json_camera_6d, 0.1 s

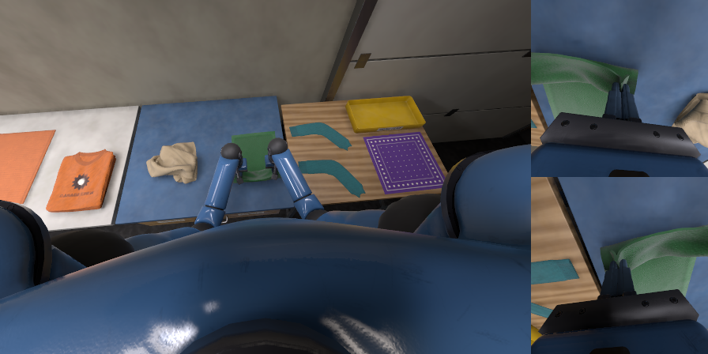R 45 -40 897, -1 33 94, -100 9 -4, 4. L -131 -19 889, 0 33 94, -99 9 -3, 4. Base. Head -6 67. Camera 1739, 0 -39 -92
{"right": {"position": [0.045, -0.040, 0.897], "rotation": [0.099, 0.938, -0.331, -0.995, 0.090, -0.042], "gripper": 0.004}, "left": {"position": [-0.131, -0.019, 0.889], "rotation": [0.101, 0.938, -0.331, -0.995, 0.095, -0.035], "gripper": 0.004}, "base": [0.000, 0.000, 0.000], "head": [-0.106, 1.174]}

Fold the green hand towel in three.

{"right": {"position": [0.043, -0.054, 0.906], "rotation": [0.099, 0.932, -0.348, -0.995, 0.092, -0.035], "gripper": 0.000}, "left": {"position": [-0.132, -0.033, 0.898], "rotation": [0.099, 0.932, -0.348, -0.995, 0.093, -0.034], "gripper": 0.000}, "base": [0.000, 0.000, 0.000], "head": [-0.106, 1.174]}
